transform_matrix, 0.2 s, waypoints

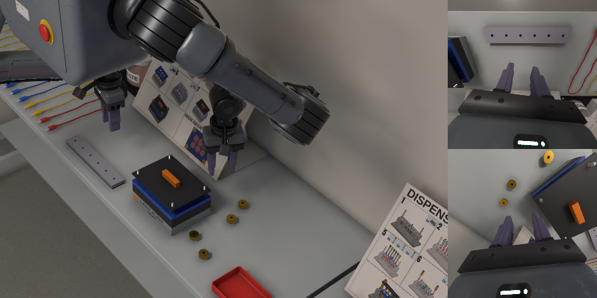R 315 -91 140, 0 1 -100, -89 46 1, 40. L 202 240 130, 0 -1 -100, 18 98 0, 36. Base. Camera -608 -1149 1381, 51 58 -64, 77 -63 4
right matrix: -0.459 -0.888 -0.004 0.315 -0.888 0.459 0.006 -0.091 -0.004 0.006 -1.000 0.140; gripper: 0.040
left matrix: -0.984 0.177 0.001 0.202 0.177 0.984 -0.005 0.240 -0.002 -0.005 -1.000 0.130; gripper: 0.036
base: 0.000 0.000 0.000

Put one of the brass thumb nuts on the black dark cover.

right matrix: -0.609 -0.793 -0.002 0.363 -0.793 0.609 0.005 -0.127 -0.003 0.005 -1.000 0.081
left matrix: -0.982 0.187 -0.003 0.202 0.187 0.982 -0.006 0.239 0.001 -0.006 -1.000 0.130; gripper: 0.037
base: -0.001 0.000 0.000
